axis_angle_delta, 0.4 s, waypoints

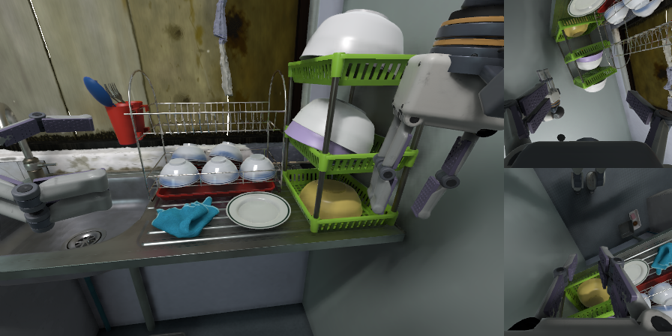R 366 -101 205, 6 10 -99, 8 99 11, 36. L 298 246 257, 77 -64 -7, 62 71 33, 120. Camera 111 22 336, 89 21 -39, 23 -97 0

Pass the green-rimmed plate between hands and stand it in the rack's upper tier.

right position: 5.9 12.6 -6.7; rotation: 0.74 -0.39 -0.55 20.0
left position: 0.0 0.0 0.0
